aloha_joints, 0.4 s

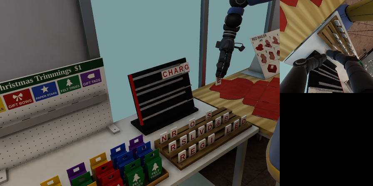R joints 96 78 -110 111 -65 19 -2, 594 -464 205, -4 43 -90, -57 73 37, 22, tips 0 -10 175, 15 8 176, -15 63 178. Torso joints 847. Camera 77 490 627, 69 -58 -43, -67 -74 -9
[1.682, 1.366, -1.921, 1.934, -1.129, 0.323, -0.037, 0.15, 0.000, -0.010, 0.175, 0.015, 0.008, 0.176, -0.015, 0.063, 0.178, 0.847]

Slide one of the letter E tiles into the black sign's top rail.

[1.719, 1.233, -1.899, 1.692, -1.228, 0.523, -0.092, 0.05, 0.000, 0.001, 0.171, 0.015, -0.010, 0.167, -0.015, 0.063, 0.178, 0.849]
